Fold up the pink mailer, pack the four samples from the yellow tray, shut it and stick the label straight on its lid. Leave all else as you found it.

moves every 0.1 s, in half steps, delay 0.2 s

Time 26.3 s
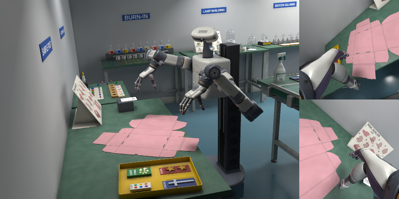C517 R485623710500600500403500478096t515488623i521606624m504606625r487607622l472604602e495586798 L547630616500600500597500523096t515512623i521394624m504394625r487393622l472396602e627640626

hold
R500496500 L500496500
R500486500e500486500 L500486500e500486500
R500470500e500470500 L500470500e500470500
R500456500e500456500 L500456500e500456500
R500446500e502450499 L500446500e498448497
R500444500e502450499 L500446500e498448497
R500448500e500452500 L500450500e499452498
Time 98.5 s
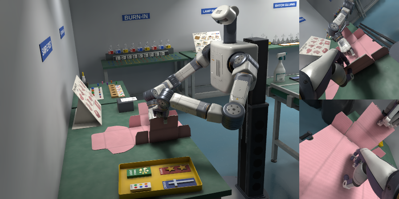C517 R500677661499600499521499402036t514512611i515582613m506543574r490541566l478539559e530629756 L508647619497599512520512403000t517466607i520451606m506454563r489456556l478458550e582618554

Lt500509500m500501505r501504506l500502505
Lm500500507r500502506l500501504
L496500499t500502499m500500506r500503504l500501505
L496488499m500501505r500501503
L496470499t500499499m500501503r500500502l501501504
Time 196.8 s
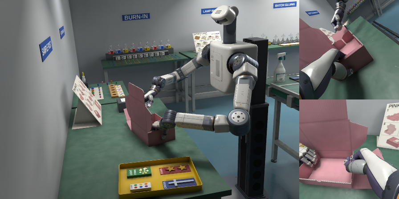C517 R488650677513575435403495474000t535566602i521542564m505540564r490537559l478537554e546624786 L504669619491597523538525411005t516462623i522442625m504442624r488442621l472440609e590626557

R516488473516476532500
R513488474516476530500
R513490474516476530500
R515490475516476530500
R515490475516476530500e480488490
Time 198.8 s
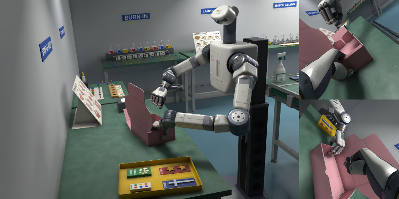C517 R500641655460588473481464409000t534565602i521542564m505540564r490538559l478538554e529617772 L504668619491597523538525411005t515462623i521443625m504443624r488442621l473441609e590626557

R518498469516476530500
R516500469516476530500
R519500467516478530500 Lm500508496l500501500
R519504465516478530500e475484462
R520506461517478528500e476486458
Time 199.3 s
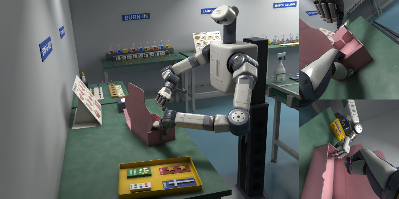C517 R503640648444579475508475403000t534565602i521542563m505540564r490538559l478538554e524614766 L504668619491597523538525411005t515462623i521443625m504443624r488442621l473441609e590626557

R520508459517476528500e477486454
R521510455517476528500e479492451
R524514454516476530500e480490447
R522520449516478530500
R523532445515480526500
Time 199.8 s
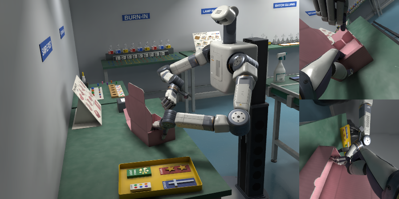C517 R508641638431567474530494405000t534565602i521542563m505540564r490538559l478538554e519612755 L504668619491597523538525411005t515463623i521443625m503443624r488442621l472441609e590626557

R522542441514482521500
R515534458509488514500
R506516479
hold
hold
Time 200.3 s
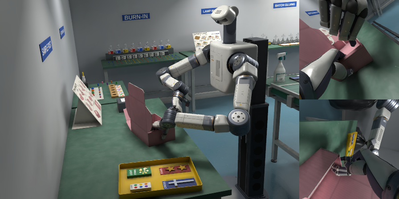C517 R512648626423557470543511410000t534565602i521542563m505540564r490538559l478538554e516613741 L504669619491597523538525411005t515462623i521443625m503443624r488442621l472441609e590626557

hold
R492516498496498497500
R486532497493498496500 L500502500
R486538499491498496500
R494530501491500496500 L500504500
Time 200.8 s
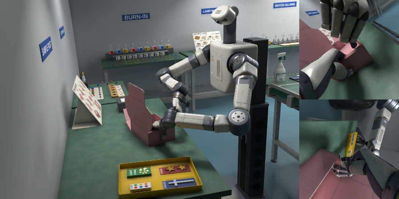C517 R512650626424557469544509410000t534565602i521542563m505540564r490538559l478538554e516613740 L504668619491597523538525411005t515463623i521443625m503444624r488442621l472441609e590626557

R495524503489500494500 L500506500
R497528505487500493500 L500508500
R495532505487500493500t502500501
R495536505489502494500t503499502 L500508500
R495536503493502495500
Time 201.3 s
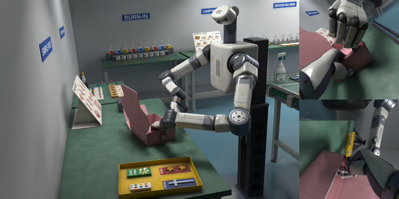C517 R511654626427557462545498411000t531566600i520542563m505540564r490538559l478538554e520619745 L504669619490597523538525411005t515463623i521443625m503444624r488442621l472441609e590626557

R495536503496502497500t505499503
Rt505498503
R493536503502502500500t506498504 Lm501508495r500500501l500501500
Rt507497504
Ri500500501
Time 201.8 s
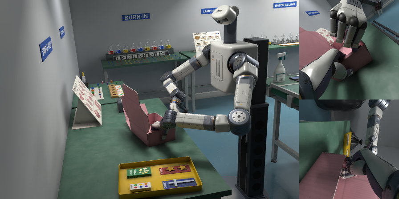C517 R511655626429557458544490411000t530567600i520543563m505540564r490538559l478538554e523623748 L504669619490597523538525411005t515462623i521443625m503443624r488442621l472441609e590626557

Rt508496505 Li499509496r500503499l500502499
R496538501t509495505 Lt500489497i499508497m501507496
R495542503502500500500t510495505 Lt500490497
R497546504498498500500t510494505 Li500507498m501506497l501501500
R495550505496500499500t511493505 Lt501490497l501500500
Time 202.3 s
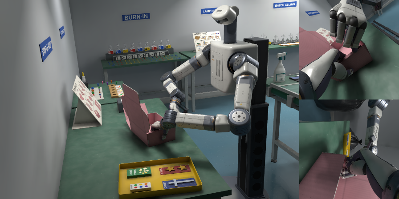C517 R511655626429557458544489411000t530567600i520544563m505540564r490538559l478538554e523623748 L504669619490597522538524411005t515463624i520443625m504444624r487443622l472442609e590626557

R495550505496502499500t512493506i500500501
R495552505498502498500t513492506i500500501 Li500506497m500505497r500501500
Rt514492506i500501500 Lt501491497
Rt515491506
Rt516490506
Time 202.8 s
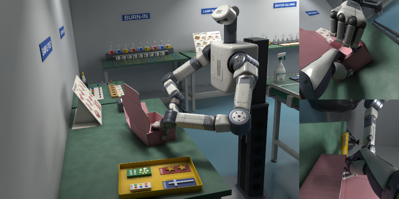C517 R511655626432556453545482413000t530568600i520544563m505540564r490538559l478538554e525625750 L504669619490597522538524411005t515463624i521443624m504444624r487443622l472442609e590626557

Rt517489506
Rt518488506
Rt517488507i500500499
Rt518487507
Li499505499m501504499
R497542505509502506500t519486508 Lt501492498i499504499
R497530505513504509500t519485508 Lt501493498m500503499
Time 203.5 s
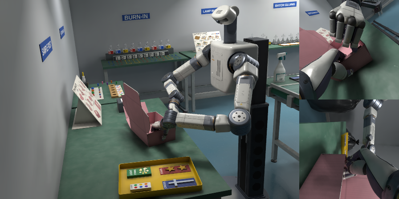C517 R511655626432557453545481413000t531568600i520546562m505540564r490538559l478538554e525625750 L504669619490597522538524411005t515463624i521443624m504444624r487443622l472442609e591627557

R497520504513502509500t519485508i500499500
R502508500 L498502500
R502494502507500505500t517487506i500498501 Lt501494498
R504482503t514488506i500498501 L498500500
R502486502t509491504i500498501
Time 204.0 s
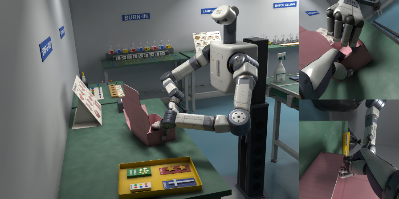C517 R510654626431557456545487412000t537565602i520545562m505540564r490538559l478538554e523622749 L504669619491597523538525411006t515463624i520442625m504443624r487443622l472441609e591627557

R500494502t505493504
Rt501496503
Rt498495504i500499500
Rt497499502
R497490504t495498503
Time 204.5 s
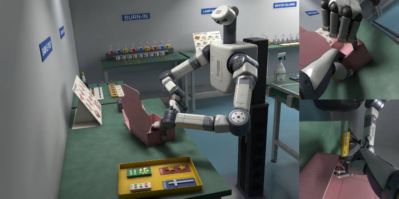C517 R511650626430557458545489411000t548558606i520543563m505540564r490538559l478538554e521620749 L504669620491597523538525411006t515463623i520442625m504443625r487443622l472441609e590627557

R495468507505498503500t494501501
R491448525511496504500t493506496
R485442554515498505500t492508494e468410536
R478450571517504497500
R472470568514510482500t496503497
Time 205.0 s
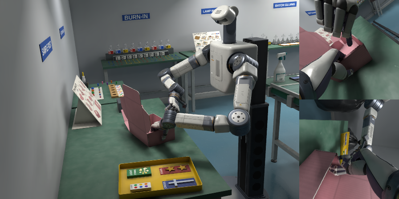C517 R510645628429557459546493411000t541559607i520542563m505540564r490538559l478538554e519615750 L504669619491597523538525411006t515463623i520442625m504443624r487443622l473442609e590627557

R471486553512514470500
R474498540509516465500
R476504530507516465500t500501500
R476506526505518464500
R476508526505518464500
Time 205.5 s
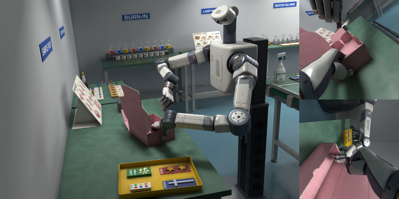C517 R504639643436571471539496408000t534565602i520542563m505540564r490538559l478538554e515597760 L504669619491597523538525411006t516463623i520442625m504443624r487444622l473442609e591627557

R477508524505516464500
R475510522503516464500
R475510522503516466500 Lt499494499
R475512522503518466500
R477512522505516464500
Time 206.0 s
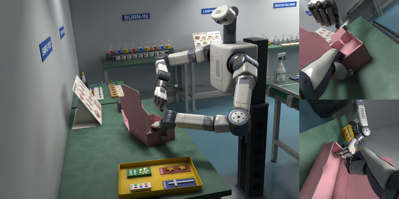C517 R499641649457588481523491403000t535565602i520542563m505540564r490538559l478538554e515591763 L504669619491597523538525411006t516463623i520442625m504443624r487444622l473442609e591626557

R477512522505516464500
R477512522503516464500
R475512522503518466500e501498504
R475512522503516466500
R480510516504512472500
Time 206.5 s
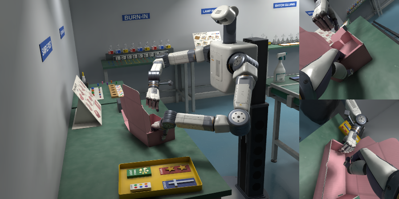C517 R494644655482598488507489401000t535565602i520542563m505540564r490538559l478538554e515590764 L504669619491597523538525411006t515463624i520442625m504443624r487444622l473442609e591626557

R490506510
hold
R500500500500502500500
hold
hold
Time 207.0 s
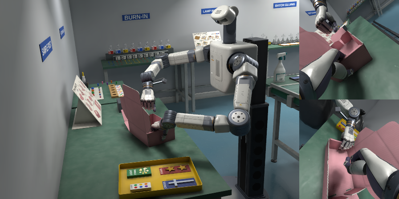C517 R491646658499600491497491400000t535565602i520542563m505540564r490538559l478538554e515591764 L504669619491597523538525411006t515463624i520442625m504443624r487444622l473442609e591626557

Ri500500501
Rt499495506i500495512m500499504r500500501
Rt498474519i500500540m500500524r500496511l501498504
Rt488448523i502529558m499526552r499507542l502498527
Rt484437514i504564547m499559553r497548561l498521550
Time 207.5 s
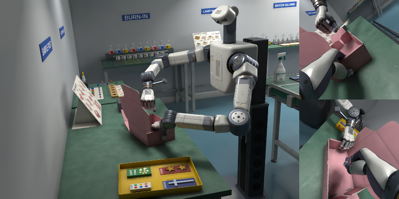C517 R491646658499600491496491401000t535561607i520538571m505539567r490537560l478537554e515591764 L504669619491597523538525411006t515463624i520442625m504443624r487444622l473442609e590627557

Rt486449502m499557533r498565548l491558545
Rt490471496i498533500m500536508r498559517l492566519
Ri498513497m500518500l498540499
Rr500512498l501515494
R500508502t499506501i499497500m500493500r500496499l501492503 Li501504498
